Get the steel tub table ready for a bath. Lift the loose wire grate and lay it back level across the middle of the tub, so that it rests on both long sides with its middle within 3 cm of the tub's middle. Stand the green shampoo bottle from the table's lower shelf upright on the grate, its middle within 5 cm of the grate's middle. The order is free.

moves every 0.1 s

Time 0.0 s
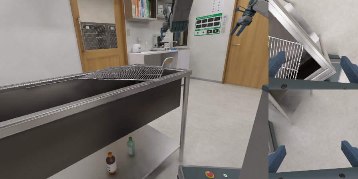C519 R695495524461590519528492596110e702481431 L574495538500600500599500490110e565474454

R499498499 L499499499
R499496499 L500496499
R499490499e499490502 L500490499e500489502
R500484499e499483502 L500483499e500483501
R500481498e499480501 L500481498e500480501
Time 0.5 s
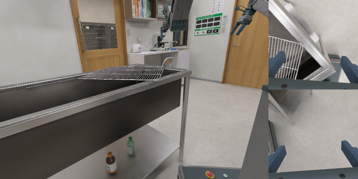C519 R695493524461590519528492596110e702478431 L574493538500600500599500490110e565472454

R500486498e499485501 L499486498e500485501
L499493498
hold
hold
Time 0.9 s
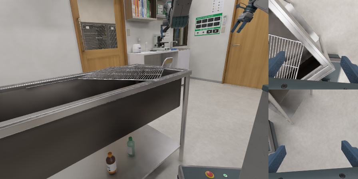C519 R695489524461590519528492596110e702475431 L573490537500600500599500490110e565469454

hold
hold
R499498498
hold
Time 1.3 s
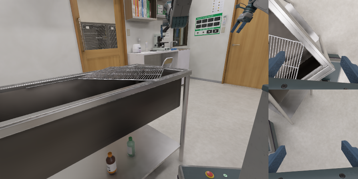C519 R695490524461590519528492596110e702475431 L573490538500600500599500490110e565469454

L499501499501501499500
L499507500502504498500
L498514502505507496500
L497521502507510494500
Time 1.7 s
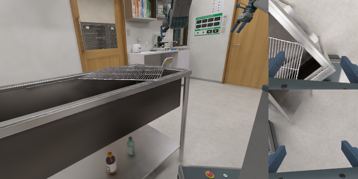C519 R695490524461590519528492596110e702475431 L573492538502600502599498486110e564470453

L496527503510513492500
L495532503513517491500
L494536503516519490500
L494538501519521489500
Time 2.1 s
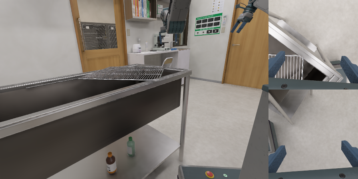C519 R695490524461590519528492596110e702475431 L572503539513598514594492468110e558478446

L493538499522523489500
L493535496526523489500
L491531492530523489500
L489526488533522490500
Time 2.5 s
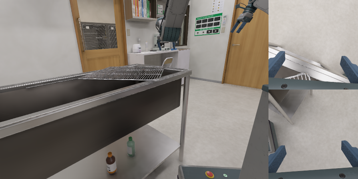C519 R695490524461590519528492596110e702475431 L570515539530589535581495442110e547489432

L486519483535520492500
L482512479537517494500
L478504474539514496500
L473497469539510498500
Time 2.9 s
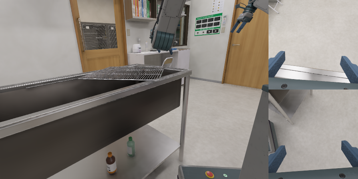C519 R695490524461590519528492596110e702475431 L565521533546566559567517428110e533497411

L469490464539505500500
L464485461537501501500
L459481458535496503500
L454479456532492506500
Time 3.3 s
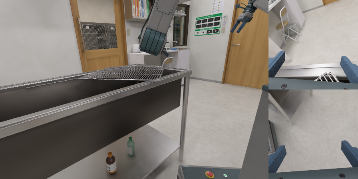C519 R695489524461590519528492596110e702475431 L556518522548541577564544437110e518498386

L451480455528489508500
L449481454524486509500
L448484455519483510500
L448487455514482511500
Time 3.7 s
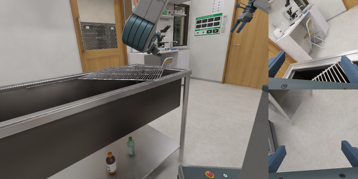C519 R695489524461590519528492596110e702475431 L537511505532516593564568466110e505492365

L450490456510481512500
L454493458506482512500
L457497461503482512500
L461500464500483511500
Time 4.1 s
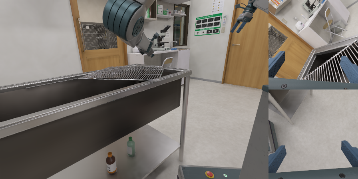C519 R695489524461590519528492596110e702475431 L522509491510511599559579485110e495482351

L466501467498485510500
L472502471497488509500
L478502476497490507500
L484502482497493505500
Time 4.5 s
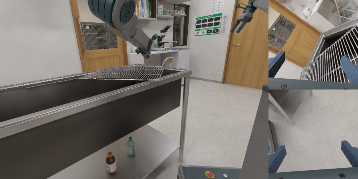C519 R695489524461590519528492596110e702475431 L511510481494514599552585491110e489475344

L490501488498495503500
hold
L498499497
hold
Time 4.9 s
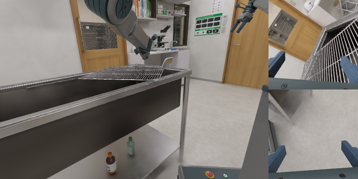C519 R695490524461590519528492596110e702475431 L509511478489516598550586491110e488473342

hold
hold
hold
L501498498
L501497498
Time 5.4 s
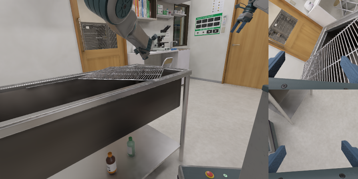C519 R694489524461590519528492596110e702475431 L509511478489516598550586491110e488473342

hold
hold
hold
L488503480501502505494
L476507462502505510489
